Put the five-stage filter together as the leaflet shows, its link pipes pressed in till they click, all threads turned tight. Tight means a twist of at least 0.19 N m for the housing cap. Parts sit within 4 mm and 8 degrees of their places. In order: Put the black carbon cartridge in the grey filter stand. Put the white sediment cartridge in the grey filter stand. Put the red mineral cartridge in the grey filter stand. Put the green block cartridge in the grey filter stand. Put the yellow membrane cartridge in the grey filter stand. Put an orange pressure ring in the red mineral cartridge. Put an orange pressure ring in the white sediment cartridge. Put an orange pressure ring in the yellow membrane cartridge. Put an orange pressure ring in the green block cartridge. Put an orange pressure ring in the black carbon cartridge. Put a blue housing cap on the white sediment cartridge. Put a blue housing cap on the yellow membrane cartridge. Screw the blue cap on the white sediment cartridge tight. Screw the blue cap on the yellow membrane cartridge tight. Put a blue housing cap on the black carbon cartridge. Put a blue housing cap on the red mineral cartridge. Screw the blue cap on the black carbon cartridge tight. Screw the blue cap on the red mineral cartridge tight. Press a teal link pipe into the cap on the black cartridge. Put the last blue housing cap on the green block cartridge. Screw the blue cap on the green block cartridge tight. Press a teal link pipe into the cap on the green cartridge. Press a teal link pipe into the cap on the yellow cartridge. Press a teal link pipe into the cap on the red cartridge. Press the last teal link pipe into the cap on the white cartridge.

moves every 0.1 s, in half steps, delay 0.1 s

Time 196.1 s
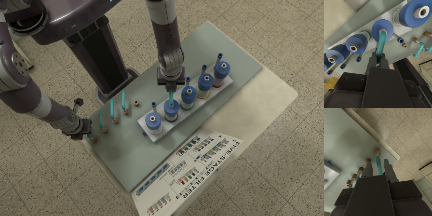C571 R411728302500600500400500494036e409600308 L498703339500600500400500501014e486584370

hold
R499508504 L499492502
R498520506 L499494502499500502523
R498530506
R499532504
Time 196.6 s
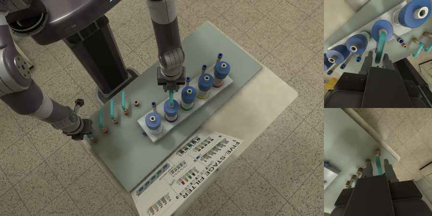C571 R411732303500600500400500494036e409604307 L498702339500600499400500501037e486584371

R501528503
R501520503 L501498503
L501482503
R501500503500500500464 L499464504
L496454505
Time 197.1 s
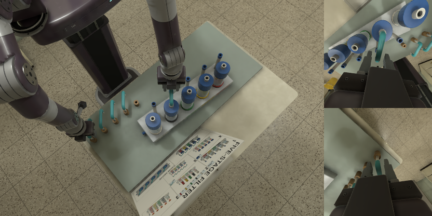C571 R411737303500600500400500494033e410609307 L498698339499600499400499501037e486580372

R499498504 L491456503
L477470501
L459486498502498501500
L437510495
L416530493500496500500
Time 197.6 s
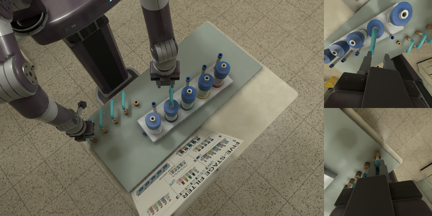C571 R411737303500600500400500494013e410609307 L489693338500600500400500500037e479575372

L404546493
L399556494500498500500
L399564494500498500500
L404564493
L406568493497498501500
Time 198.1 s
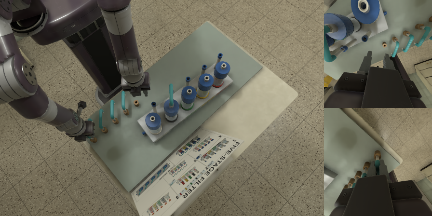C571 R411737303500600500400500494013e410609307 L463708335501600501400501498037e462588364

L409568495497496501500
L426564496
L449556496
L473544500
L489532501
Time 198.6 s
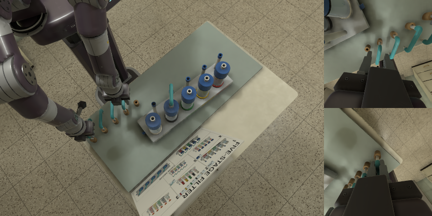C571 R411737303500600500400501494013e410609307 L446724334501600501400501496037e450603361

L497518501
hold
hold
L501498504
hold
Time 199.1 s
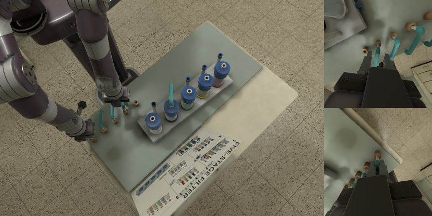C571 R411737303500600500400500494013e410609307 L445727334500600500400500496037e449606361

hold
hold
hold
hold
hold
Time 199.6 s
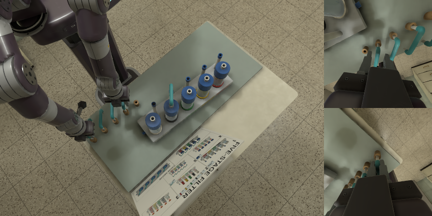C571 R411737303500600500400500494013e410609307 L445727334500600500400500496037e449606361

L501498504
hold
hold
hold
hold
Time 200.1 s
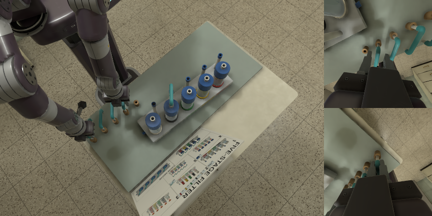C571 R411737303500600500400500494013e410609307 L445727334500600500400500496037e450606361

hold
hold
L501508503500496500500
L501520504500494500500
L501528504
